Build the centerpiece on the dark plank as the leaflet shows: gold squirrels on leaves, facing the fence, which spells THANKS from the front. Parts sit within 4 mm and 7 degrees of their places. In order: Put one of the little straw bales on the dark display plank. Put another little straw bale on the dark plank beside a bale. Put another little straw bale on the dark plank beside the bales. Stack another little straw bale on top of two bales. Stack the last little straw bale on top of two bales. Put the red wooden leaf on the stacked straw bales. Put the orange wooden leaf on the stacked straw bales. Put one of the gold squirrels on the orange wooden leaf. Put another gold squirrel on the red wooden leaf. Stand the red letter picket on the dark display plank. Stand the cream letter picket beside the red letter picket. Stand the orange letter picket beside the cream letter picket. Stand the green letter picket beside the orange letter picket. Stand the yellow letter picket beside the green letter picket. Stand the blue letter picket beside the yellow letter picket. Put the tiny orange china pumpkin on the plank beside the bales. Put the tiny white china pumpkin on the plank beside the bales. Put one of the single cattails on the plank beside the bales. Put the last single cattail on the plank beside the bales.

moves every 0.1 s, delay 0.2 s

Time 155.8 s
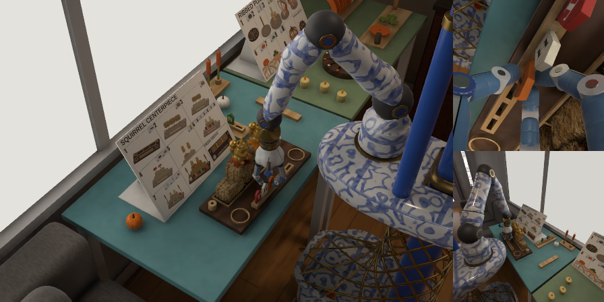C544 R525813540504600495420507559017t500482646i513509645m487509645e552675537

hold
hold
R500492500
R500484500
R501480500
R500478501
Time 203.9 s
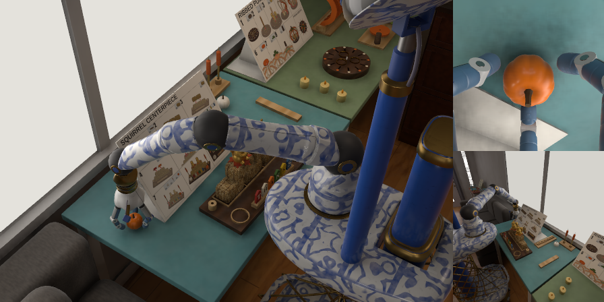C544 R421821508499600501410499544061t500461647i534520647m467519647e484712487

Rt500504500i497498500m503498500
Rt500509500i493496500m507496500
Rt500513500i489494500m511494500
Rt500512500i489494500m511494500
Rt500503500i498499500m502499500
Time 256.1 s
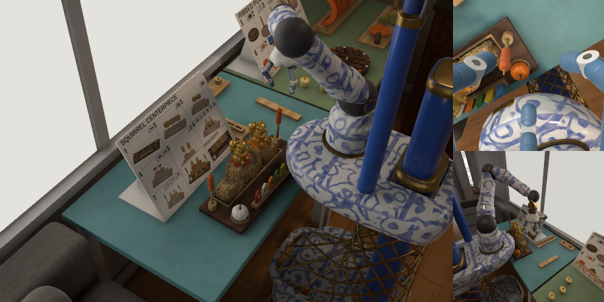C544 R542763610507600502599494489068t500458647i536521647m464521647e534671534

R511488522500500503500
R507494515500500502500
R503498508
hold
hold
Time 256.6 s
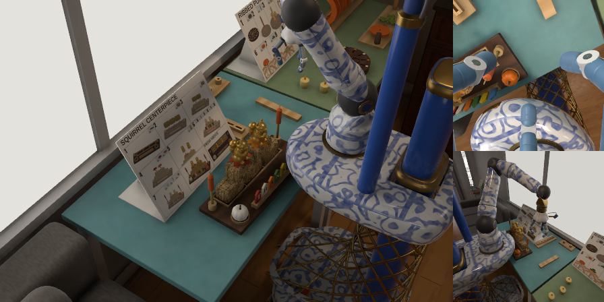C544 R548756623500600500599500490068t500458647i536521647m464521647e538667546

hold
hold
hold
hold
hold
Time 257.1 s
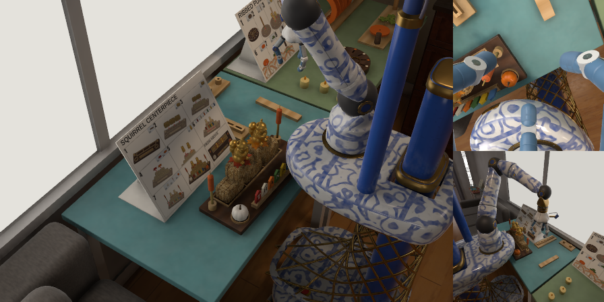C544 R548756623500600501599500490068t500458647i536521647m464521647e538667546

hold
hold
hold
hold
hold
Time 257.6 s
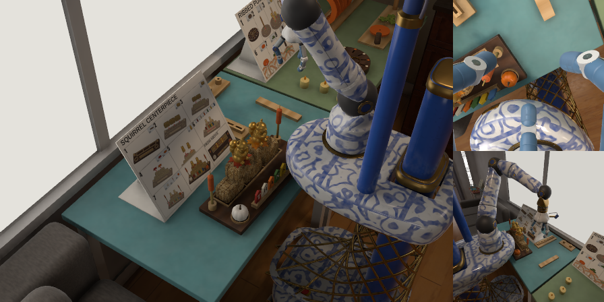C544 R548756623500600501599500490068t500458647i536521647m464521647e538667546

done
